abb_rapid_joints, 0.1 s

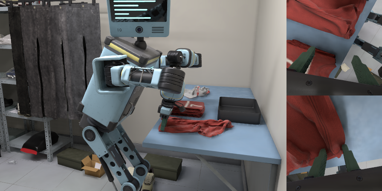R joints 121 29 -116 135 86 -68 103, 274 -105 841, -17 0 -99, 1 -100 0, 34. L joints 116 27 -77 137 99 -99 31, 294 83 994, 1 -1 -100, -98 -18 -1, 81. Torso joints 411. Base. Camera 567 -1427 1361, -29 93 -25, 96 29 0
T_ROB_R: MoveAbsJ [121.0,28.7,-115.6,134.6,86.0,-67.9,103.1], vmax, fine, tool0;
T_ROB_R: g_MoveTo 34.4;
T_ROB_L: MoveAbsJ [115.9,27.2,-76.5,137.2,99.1,-99.0,30.8], vmax, fine, tool0;
T_ROB_L: g_MoveTo 81.1;
Set_torso [410.6];
Set_base [0.0,0.0,0.0];

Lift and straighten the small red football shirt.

T_ROB_R: g_MoveTo 22.4;
Set_base [-0.1,0.0,0.0];
